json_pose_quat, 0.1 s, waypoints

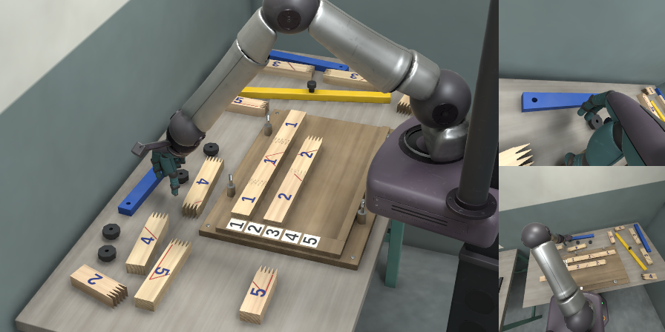R 619 151 60, 0 0 -100, 84 -55 0, 60, tips 15 9 124, 23 85 126, 6 85 125, -10 41 66, -22 39 60. Base. Camera -267 1314 1148, 40 -70 -59, -87 -49 -2
{"arm": {"position": [0.619, 0.151, 0.060], "rotation": [0.000, 0.880, 0.475, -0.002], "gripper": 0.060, "thumb": [0.015, 0.009, 0.124], "index": [0.023, 0.085, 0.126], "middle": [0.006, 0.085, 0.125], "ring": [-0.010, 0.041, 0.066], "little": [-0.022, 0.039, 0.060]}, "base": [0.000, 0.000, 0.000]}

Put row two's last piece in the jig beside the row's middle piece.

{"arm": {"position": [0.631, 0.203, 0.061], "rotation": [0.000, 0.773, 0.634, 0.002], "gripper": 0.061, "index": [0.024, 0.086, 0.125], "ring": [-0.010, 0.041, 0.065]}}
